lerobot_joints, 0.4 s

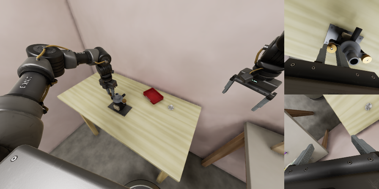R joints 131 26 -135 95 -63 34 -167, 557 -282 331, 0 0 -100, 64 77 0, 110. L joints 95 40 -113 71 -72 10 -65, 595 410 126, 0 0 -100, -13 -99 0, 27. Torso joints 795. Base. Camera 127 25 674, 68 21 -71, 30 -95 0
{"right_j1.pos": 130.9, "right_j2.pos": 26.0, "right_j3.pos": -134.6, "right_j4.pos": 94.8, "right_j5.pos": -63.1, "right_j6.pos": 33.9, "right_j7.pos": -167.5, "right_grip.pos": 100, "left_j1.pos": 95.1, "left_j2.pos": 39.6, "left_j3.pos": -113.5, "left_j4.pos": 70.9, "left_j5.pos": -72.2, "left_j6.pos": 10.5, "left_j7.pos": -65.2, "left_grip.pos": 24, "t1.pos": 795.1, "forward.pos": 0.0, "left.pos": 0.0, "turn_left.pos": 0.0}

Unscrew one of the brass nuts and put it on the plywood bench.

{"right_j1.pos": 130.7, "right_j2.pos": 25.8, "right_j3.pos": -134.7, "right_j4.pos": 94.5, "right_j5.pos": -63.0, "right_j6.pos": 34.0, "right_j7.pos": -167.6, "right_grip.pos": 100, "left_j1.pos": 94.0, "left_j2.pos": 39.8, "left_j3.pos": -112.2, "left_j4.pos": 70.2, "left_j5.pos": -72.4, "left_j6.pos": 9.7, "left_j7.pos": -6.2, "left_grip.pos": 13, "t1.pos": 795.5, "forward.pos": 0.1, "left.pos": 0.0, "turn_left.pos": 0.0}
